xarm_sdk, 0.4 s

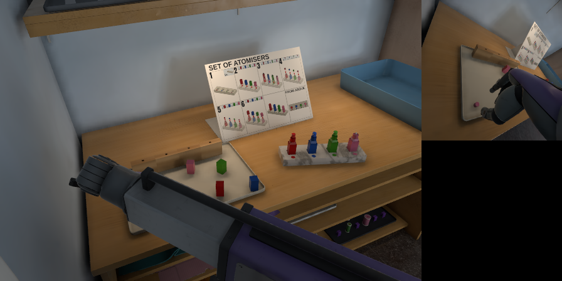R 731 132 883, -1 0 -100, 52 -85 0, 22, tips 15 22 124, 16 76 123, 6 41 97, -9 32 79, -18 32 70. Base. Camera 170 331 1466, 63 -52 -57, -66 -75 -5
arm.set_servo_cartesian([730.6, 131.6, 882.9, -179.8, 0.4, 31.3])
arm.set_gripper_position(196)
arm.move_thumb(14.7, 22.0, 123.7)
arm.move_index(16.1, 75.6, 123.4)
arm.move_middle(5.9, 41.5, 96.6)
arm.move_ring(-9.0, 31.7, 78.5)
arm.move_little(-18.2, 32.0, 70.3)
base.move(0.0, 0.0, 0.0)

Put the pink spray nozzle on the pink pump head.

arm.set_servo_cartesian([730.6, 131.7, 882.8, -179.8, 0.4, 31.3])
arm.set_gripper_position(850)
arm.move_thumb(14.7, -10.2, 122.4)
arm.move_index(23.0, 103.2, 119.2)
arm.move_middle(6.7, 104.6, 122.6)
arm.move_ring(-9.2, 31.8, 77.9)
arm.move_little(-17.6, 32.6, 69.9)
base.move(-0.1, 0.0, 0.0)
